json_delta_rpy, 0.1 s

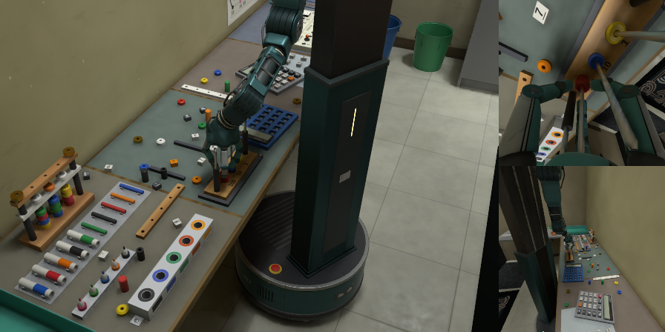R -75 399 71, -3 4 -100, -87 -50 1, 33, tips 0 -25 152, 22 13 152, -22 12 152. Base. Camera -1044 999 1008, 63 -45 -63, -58 -82 0

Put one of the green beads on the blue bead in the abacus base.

{"arm": {"position": {"x": 0.0, "y": 0.0, "z": 6.9}, "grip": 0.24}}
